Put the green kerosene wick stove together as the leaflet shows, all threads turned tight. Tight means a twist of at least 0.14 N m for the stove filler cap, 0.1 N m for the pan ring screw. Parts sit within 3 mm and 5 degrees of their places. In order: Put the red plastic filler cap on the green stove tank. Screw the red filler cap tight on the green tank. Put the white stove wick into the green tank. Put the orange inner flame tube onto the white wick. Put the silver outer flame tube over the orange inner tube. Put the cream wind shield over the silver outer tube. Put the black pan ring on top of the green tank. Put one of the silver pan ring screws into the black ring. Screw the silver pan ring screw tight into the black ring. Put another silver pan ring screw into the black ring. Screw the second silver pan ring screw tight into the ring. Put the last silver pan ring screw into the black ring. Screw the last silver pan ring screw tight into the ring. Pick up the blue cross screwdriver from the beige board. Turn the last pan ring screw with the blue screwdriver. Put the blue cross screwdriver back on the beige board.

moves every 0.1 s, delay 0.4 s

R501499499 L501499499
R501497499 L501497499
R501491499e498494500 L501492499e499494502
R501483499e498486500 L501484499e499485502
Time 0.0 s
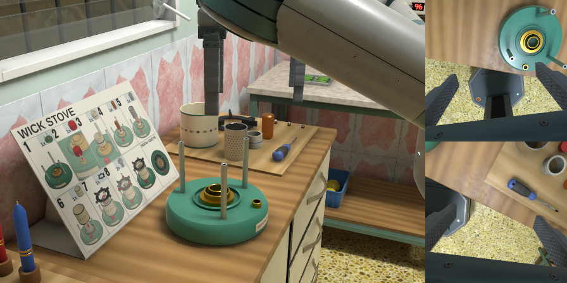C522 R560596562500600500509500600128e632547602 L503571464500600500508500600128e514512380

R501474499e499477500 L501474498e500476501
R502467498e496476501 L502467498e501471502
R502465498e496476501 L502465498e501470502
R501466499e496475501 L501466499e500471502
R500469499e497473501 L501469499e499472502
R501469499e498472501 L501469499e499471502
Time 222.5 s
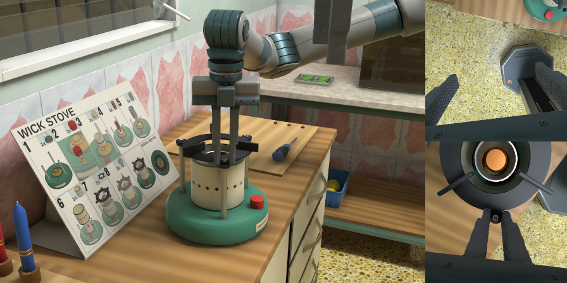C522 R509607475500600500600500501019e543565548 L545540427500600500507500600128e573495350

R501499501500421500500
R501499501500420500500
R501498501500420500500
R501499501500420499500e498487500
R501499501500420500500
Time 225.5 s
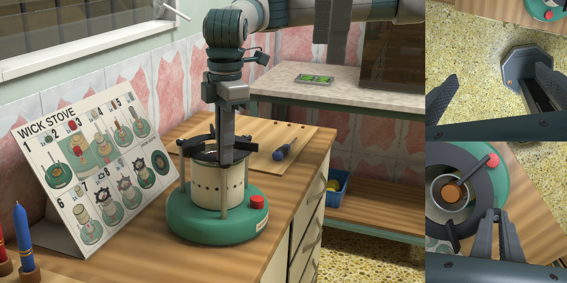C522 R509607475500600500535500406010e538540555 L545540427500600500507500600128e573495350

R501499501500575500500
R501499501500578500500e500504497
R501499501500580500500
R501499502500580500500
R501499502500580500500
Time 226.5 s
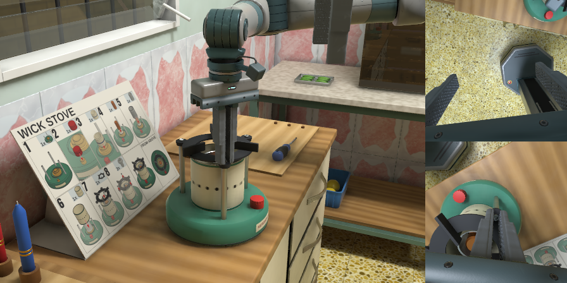C522 R509607474500600500405500469010e538543555 L545540426500600500507500600128e573495350

R502499502500580500500e501508497
R502499502500580500500
R502499502500580500500
R502499502500580500500e501508496
R502499502500580499500
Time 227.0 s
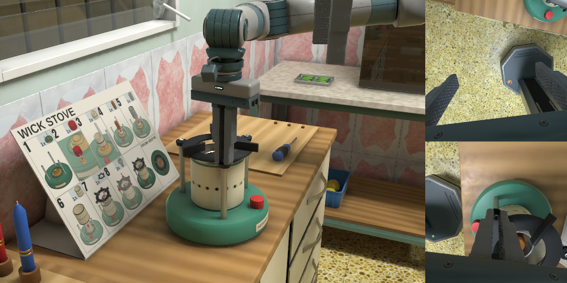C522 R509607474500600500427500568010e539546555 L544540427500600500507500600128e573495350

R502499501500580499500
R502499501500580499500
R502499501500580500500e502511496
R502499501500580500500
R502499501500580500500
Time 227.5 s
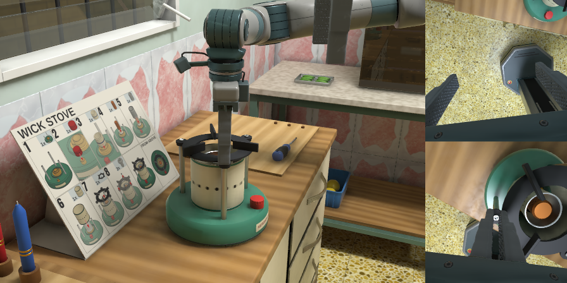C522 R508607475500600500523500597010e539549554 L545540427500600500507500600128e573495350

R502500501500576500500
R502499501499557500500
hold
hold
hold
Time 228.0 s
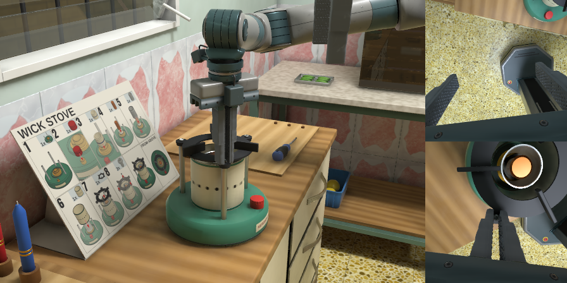C522 R509607475500600501596500528010e540554552 L545540427500600500507500600128e573495350

hold
hold
R502499501500500500510
hold
hold
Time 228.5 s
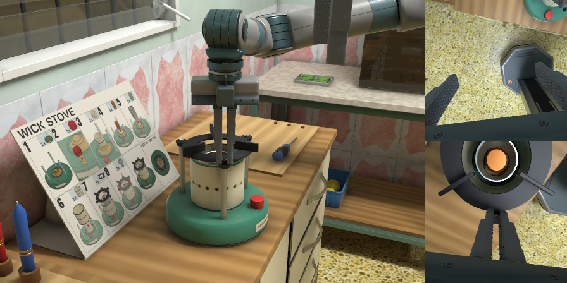C522 R509607475500600500600500499010e540556552 L545540427500600500507500600128e573495350

hold
R501499501500496500500
R501499501500477500500e498491500
R501499501500454501500
R501499501500435501500
R501499501500425500500
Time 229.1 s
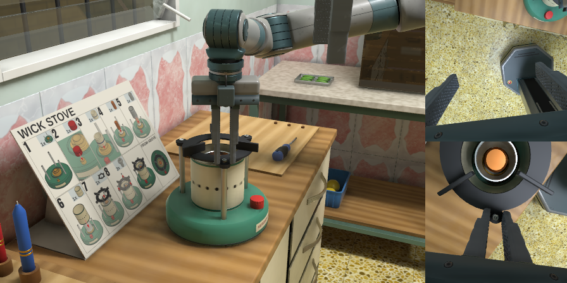C522 R509607475500600500600500500020e540556552 L545540427500600500507500600128e573495350

R501499501500422500500
R501499501500420500500e498488501
R501499501500420500500
R501499501500420500500
R501499501500420500500
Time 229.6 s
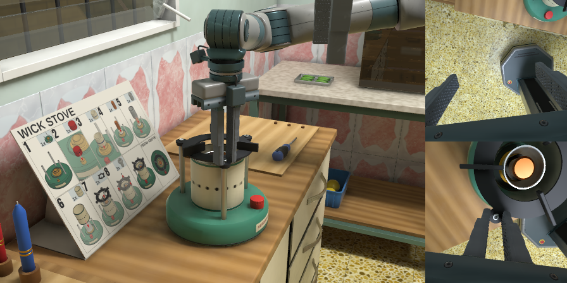C522 R509607474500600500572500569020e539551553 L545540427500600500507500600128e573495350

R501499501500420500500
R502499501500420500500e498489499
R502499501500420500500
R501499501500420500500
R501499501500420500500
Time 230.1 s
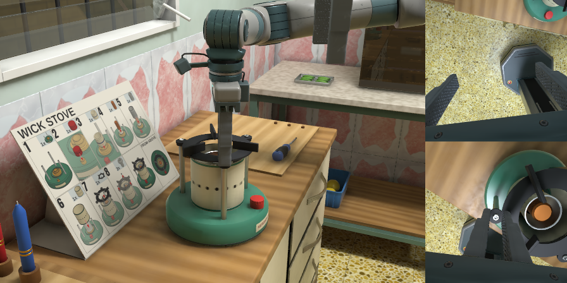C522 R509607474500600500465500594020e539548554 L545540427500600500507500600128e573495350

R501499502500420500500
R501499501500420500500e499492498
R501499501500420500500
R501499501500420500500
R502499501500420501500
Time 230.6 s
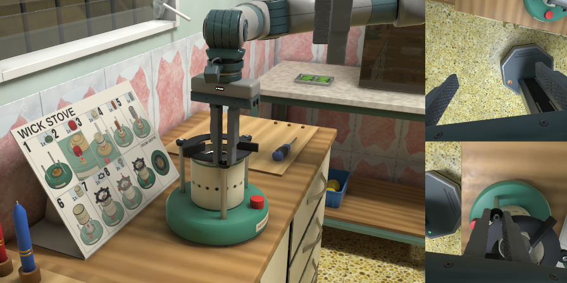C522 R509607475500600500401500516020e538544554 L545540427500600500507500600128e573495350

R502499501500420501500
R501499501500420500500e499492498
R501499501500420500500
R501499501500420500500
R502499501500424500500
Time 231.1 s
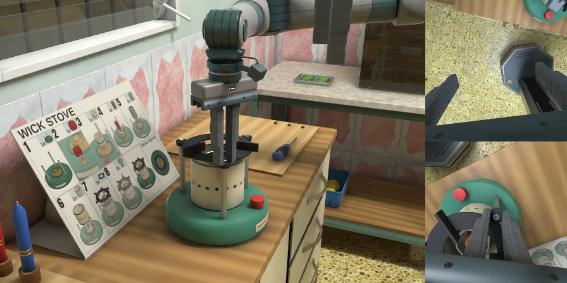C522 R509607475500600500438500422020e538542555 L545540427500600500507500600128e573495350

R502499501500443500500
R501499501500466500493
hold
R501499501500495500495
hold
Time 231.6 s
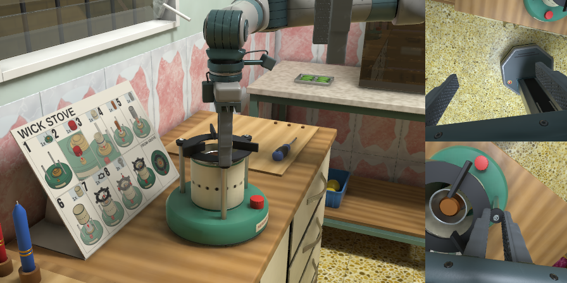C522 R509607475500600500523500403020e538540555 L545540427500600500507500600128e573495350

R501499501499504500500
R501499501499524500500
R501499501499547500497e500502499
R501499501500566500500
R501499501500575500497
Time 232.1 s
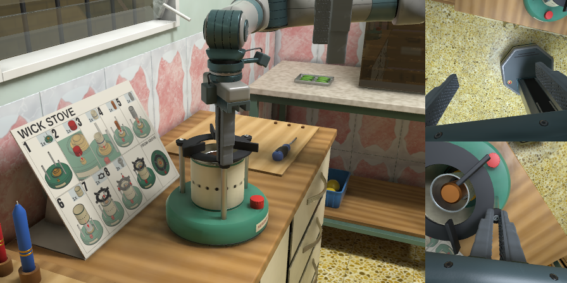C522 R509607475500600500535500406010e538540554 L545540427500600500507500600128e573495350

R501499501500578500497
R501499501500579500497e500504497
R501499502500580500497
R501499502500580500500
R501499502500580500497
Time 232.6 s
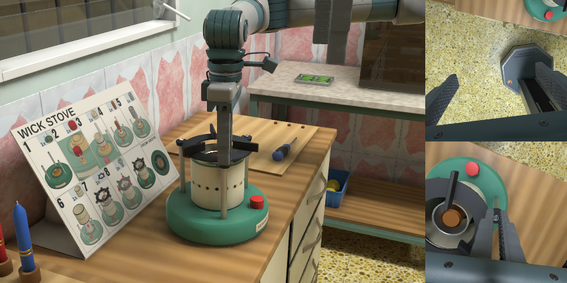C522 R509607474500600500451500413010e538541555 L545540427500600500507500600128e573495350

R501499502500580500497
R502499502500580500497
R502499502500580500497e501507498
R502499502500580500497
R502499502500580500500
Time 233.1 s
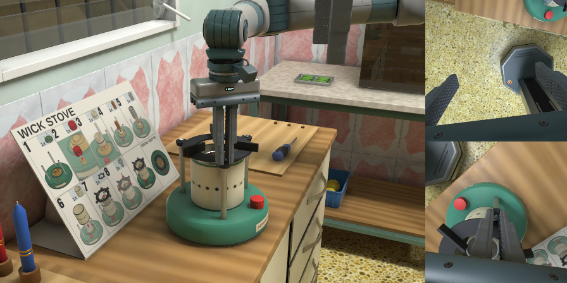C522 R509607474500600500401500490010e538543555 L545540427500600500507500600128e573495350

R502499502500580500500
R502499502500580500500e501508497
R502499502500580500500
R502499502500580499500
R502500501500580499500
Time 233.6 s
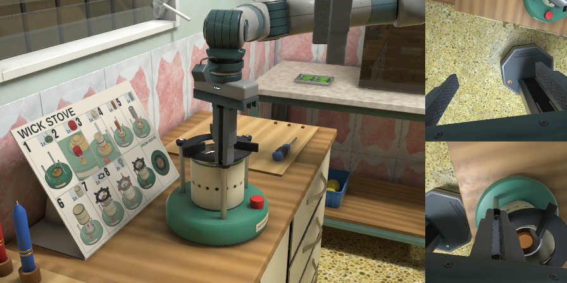C522 R509607474499600500442500582010e539546554 L545540427500600500507500600128e573495350

R502500501500580500500e502510496
R502500501500580500500
R502500501500580500500
R502500501499580500500
R502500501500577500500e502511495
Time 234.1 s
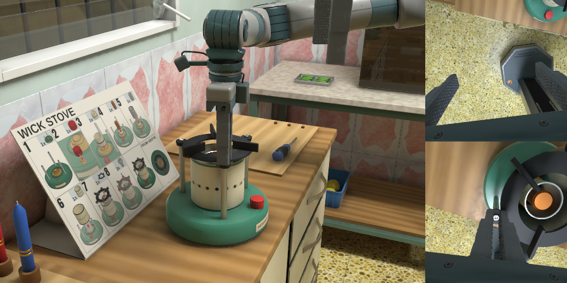C522 R509607475500600500543500590010e539550553 L545540427500600500507500600128e573495350

R502500501500557500500
R502500501500534500500
hold
hold
hold
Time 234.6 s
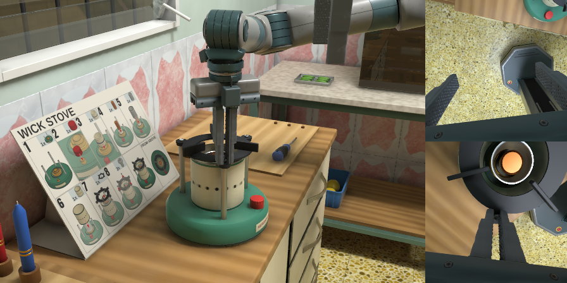C522 R509607475500600500599500512010e540554552 L545540427500600500507500600128e573495350

hold
R502500501500500500510
R502500501500500500509
R501500501500496500500
R501500501500476500500
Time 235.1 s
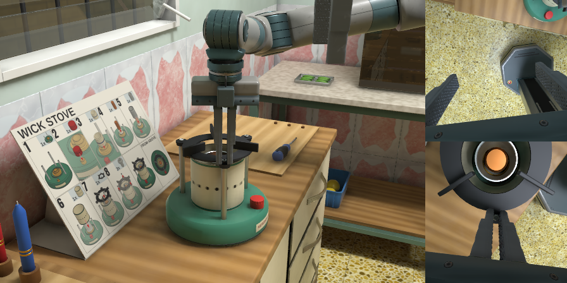C522 R509607475500600500600500499015e540554552 L545540427500600500507500600128e573495350

R501500501500453500500
R501500501500434500500
R501500501500424500500
R501500502500421500500e497487501
R501500502500420500500
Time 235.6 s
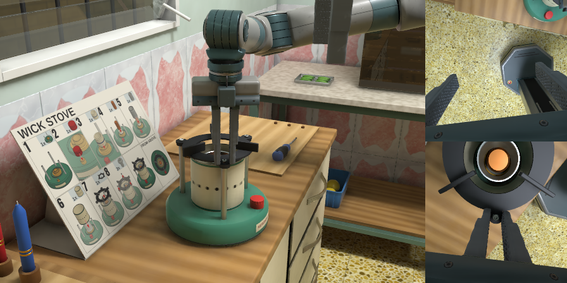C522 R509607474500600500597500525019e540554552 L545540427500600500507500600128e573495350

R501500502500420500500
R501500502500420500500
R501500501500420500500
R502500501500420500500e498489499
R502500501500420500500
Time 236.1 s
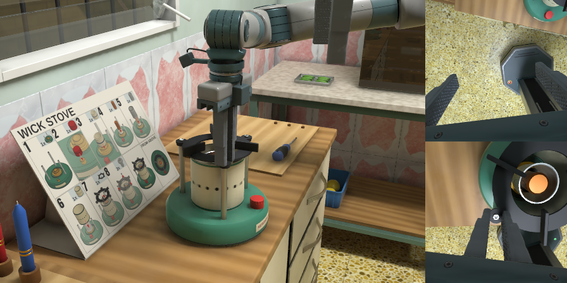C522 R509607475500600500538500593019e539549554 L545540427500600500507500600128e573495350

R502500501501420500500
R501500501500420500500
R501500501500420500500
R501500501500420500500e499492499
R501500501500420500500
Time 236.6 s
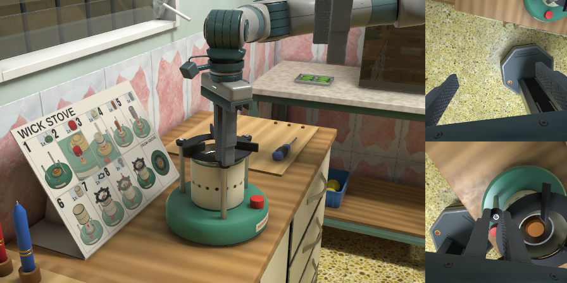C522 R509607475500600500438500578019e539546554 L545540427500600500507500600128e573495350

R501500501500420500500
R501500500500420500500
R501500500500419500500
R502500500500419500500e500494500
R502500500500419500500
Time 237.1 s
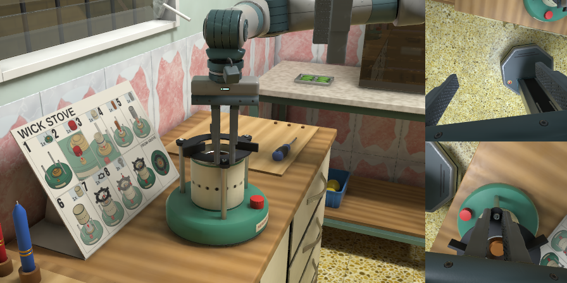C522 R509607475500600500401500485019e538543555 L545540427500600500507500600128e573495350

R502500501500420500500
R502500501500420500500
R502500501500424500500
R501500501500443500500
R501500501500466500493
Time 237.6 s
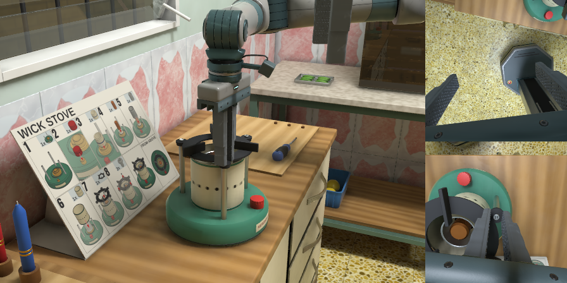C522 R509607475500600500465500406019e538540554 L545540427500600500507500600128e573495350

hold
R501500502500495500496
hold
R501500501500504500496
R501500501500524500500e500499499
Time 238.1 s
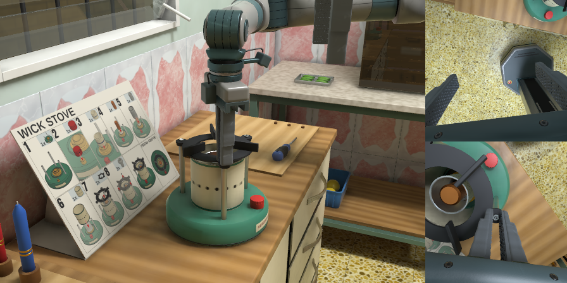C522 R509607474500600500534500406012e538540554 L545540427500600500507500600128e573495350

R501500501500547500500
R501500501500566500500
R501500501500576500500
R501500501500580500500
R501500502500581500500e500504498
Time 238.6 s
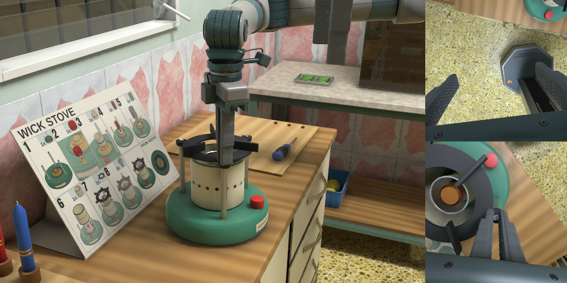C522 R509607474500600500519500402010e538540555 L545540427500600500507500600128e573495350

R501500502500581500500
R501500502500581500500
R501500502500581500500
R501500502500581500500
R502500502500581500500
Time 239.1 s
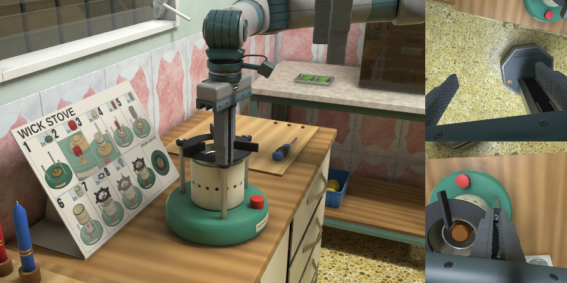C522 R509607474500600500420500440010e538541555 L545540427500600500507500600128e573495350

R502500502500581500500e501508498
R502500502500581500500
R502500502500581500500
R502501502500581500500
R502501502500581500500e501510496
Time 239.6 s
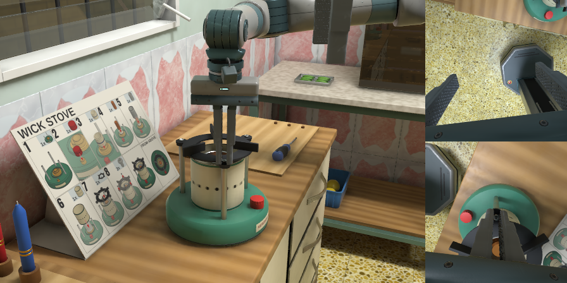C522 R509607474500600500405500531010e538544555 L545540427500600500507500600128e573495350

R502501502500581500500
R502501502500581499500
R502501502500581500500e501509495
R502501501500580500500
R502501501500580500500
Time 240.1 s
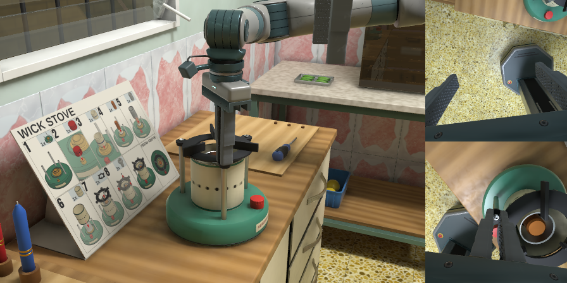C522 R509607474499600500491500600010e539547554 L545540427500600500507500600128e573495350

R502501501499581500500
R502501501499581500500e502513496
R502501501499577500500
R502501501500557500500
R502501501500534500500
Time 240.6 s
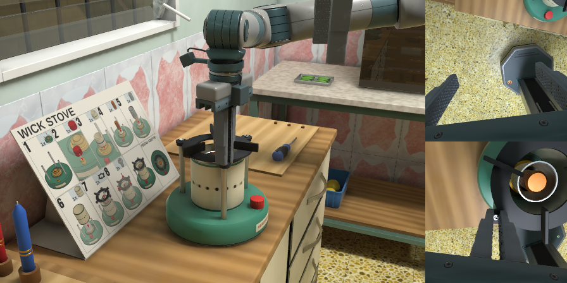C522 R509607475500600500582500557010e539551553 L545540427500600500507500600128e573495350

hold
R502501501500506500500
hold
hold
hold
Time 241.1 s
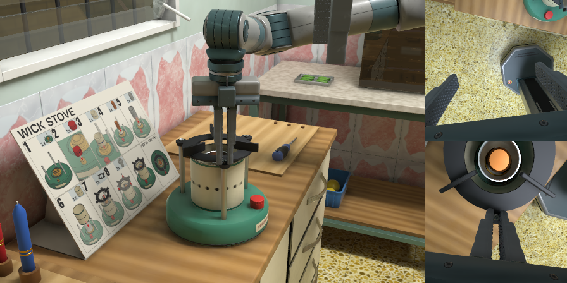C522 R509607475500600500600500500010e540554552 L545540427500600500507500600128e573495350

R502501501500500500510
hold
hold
hold
R501501501500496500500
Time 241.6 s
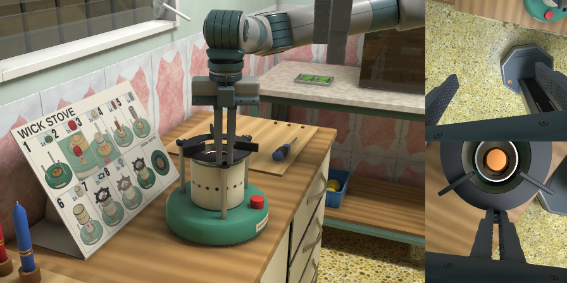C522 R509607474500600500600500499019e540554552 L545540427500600500507500600128e573495350

R501501501500477500500
R501501502500454500500
R501501502500435500500
R501501503500425500500e498488504
R501501503500421500500
R500501503500420500500
R500501502500420500500
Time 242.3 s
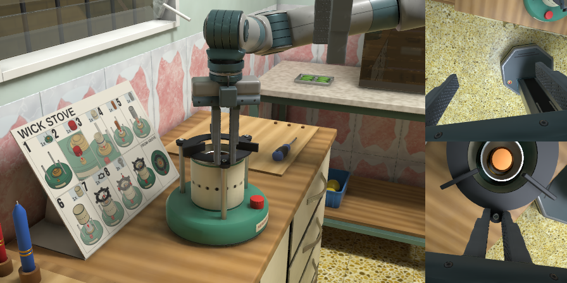C522 R509607474500600500597500525019e540553553 L545540427500600500507500600128e573495350

R499501502500420500500
R500501501500420500500e498489499
R501501500500420500500
R501501500500420500500
R502501500500419500500
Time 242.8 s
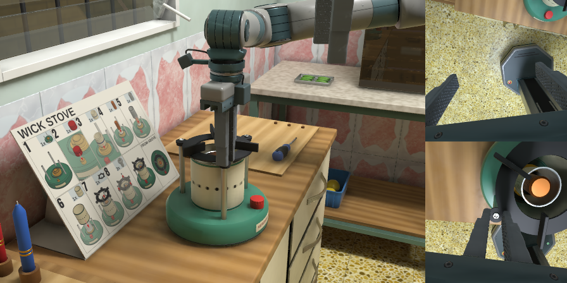C522 R509607475500600500518500598020e539549554 L545540427500600500507500600128e573495350

R502501501500419500500
R502501501500419500500e499491500
R501501501500420500500
R501501501500420500500
R501501500500420500500
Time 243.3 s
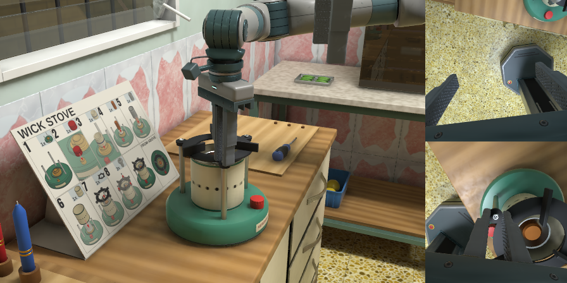C522 R509607475500600500430500572020e539545554 L545540427500600500507500600128e573495350

R501501500500420500500
R502501500500420500500
R502501500500419500500e500495500
R502501500500419500500
R502501501500419500500
